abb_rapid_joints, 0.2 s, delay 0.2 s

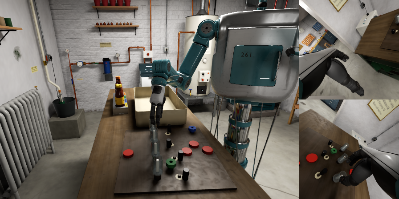R joints 14 20 12 104 25 -83 -9, 473 -370 143, -1 -1 -100, 100 6 -1, 49, tips 15 15 124, 24 78 125, 6 79 125. L joints 65 38 -67 125 38 -97 73, 436 129 260, 0 0 -100, -100 0 0, 96, tips 15 12 123, 21 -106 124, 4 -106 125. Torso joints 472. Base. Camera 1066 -166 453, -87 -35 -34, -37 93 -1
T_ROB_R: MoveAbsJ [14.0,20.4,11.9,104.4,25.3,-83.4,-9.0], vmax, fine, tool0;
T_ROB_R: g_MoveTo 49.0;
T_ROB_R: Set_thumb [15.2,14.6,124.2];
T_ROB_R: Set_index [23.7,78.4,125.0];
T_ROB_R: Set_middle [6.2,78.8,125.5];
T_ROB_L: MoveAbsJ [64.6,38.2,-67.5,125.5,38.2,-97.4,73.3], vmax, fine, tool0;
T_ROB_L: g_MoveTo 96.0;
T_ROB_L: Set_thumb [15.2,12.0,123.1];
T_ROB_L: Set_index [21.2,-105.7,124.2];
T_ROB_L: Set_middle [4.1,-106.2,125.3];
Set_torso [472.1];
Set_base [0.0,0.0,0.0];

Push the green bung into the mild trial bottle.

T_ROB_R: MoveAbsJ [28.3,17.0,0.7,82.5,28.0,-74.4,-19.1], vmax, fine, tool0;
T_ROB_R: g_MoveTo 49.3;
T_ROB_R: Set_thumb [15.3,14.7,124.2];
T_ROB_R: Set_index [23.5,78.6,125.0];
T_ROB_R: Set_middle [6.2,79.6,125.5];
T_ROB_L: MoveAbsJ [64.5,38.2,-67.5,125.5,38.2,-97.3,73.3], vmax, fine, tool0;
Set_base [0.0,0.1,0.0];
